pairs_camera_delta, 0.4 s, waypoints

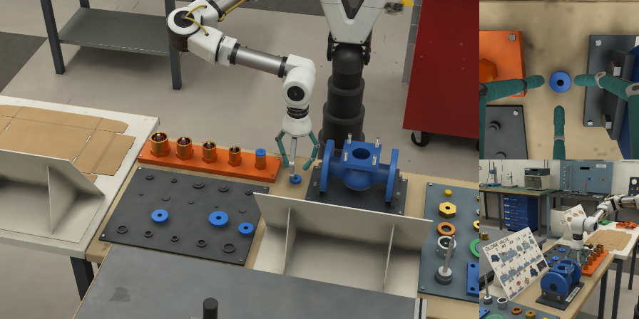R 162 27 2132, 2 77 64, 72 44 -54, 46, tips 0 -29 200, 26 15 200, -25 15 200. Base. Camera 1445, -2 -76 -65

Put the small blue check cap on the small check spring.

position x=+1 y=+29 z=+25 rotation rx=+0.1 ry=-0.1 rz=-0.1 grip=-1 thumb thumb_x=+0 thumb_y=+0 thumb_z=+0 index index_x=+0 index_y=+0 index_z=+0 middle middle_x=+0 middle_y=+0 middle_z=+0 | base forward=+0 left=+0 turn_left=+0.0
